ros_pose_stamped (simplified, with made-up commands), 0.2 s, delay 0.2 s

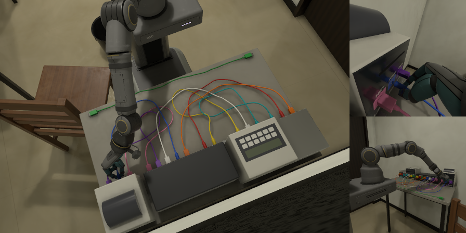R 636 -333 52, 50 0 -87, -2 -100 0, 1, tips 13 30 104, 13 50 105, 6 38 53. Base. Camera 845 -157 974, -34 8 -94, 37 93 -5
pose: {position: {x: 0.6358, y: -0.3327, z: 0.0517}, orientation: {x: -0.966, y: 0.008, z: -0.260, w: 0.000}}
gripper: {position: 0.0012}
thumb: {thumb_x: 0.0133, thumb_y: 0.0302, thumb_z: 0.1041}
index: {index_x: 0.0133, index_y: 0.0497, index_z: 0.1051}
middle: {middle_x: 0.0056, middle_y: 0.0383, middle_z: 0.0525}
base: {forward: 0.0000, left: 0.0000, turn_left: 0.000}

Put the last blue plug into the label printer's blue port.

pose: {position: {x: 0.6402, y: -0.3311, z: 0.0524}, orientation: {x: -0.965, y: 0.037, z: -0.260, w: -0.008}}
gripper: {position: 0.0002}
thumb: {thumb_x: 0.0155, thumb_y: 0.0433, thumb_z: 0.1000}
index: {index_x: 0.0162, index_y: 0.0357, index_z: 0.1001}
middle: {middle_x: 0.0056, middle_y: 0.0384, middle_z: 0.0525}
base: {forward: 0.0001, left: 0.0000, turn_left: 0.000}
